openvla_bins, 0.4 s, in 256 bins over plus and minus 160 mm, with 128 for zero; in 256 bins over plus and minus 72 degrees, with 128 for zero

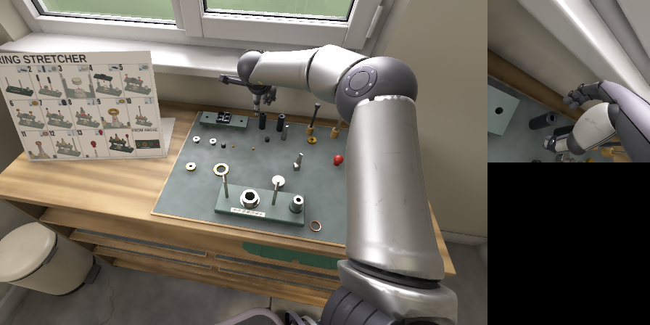R 58 -172 706, 0 63 78, 50 -67 54, 52, tips 13 7 104, 20 72 105, 5 72 105, -9 34 55. Base. Head -20 51. Camera 1348, 0 -62 -78

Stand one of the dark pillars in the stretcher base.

131 130 137 128 128 128 165 128 128 128 128 128 128 128 128 128 128 128 128 128 128 128 128 128
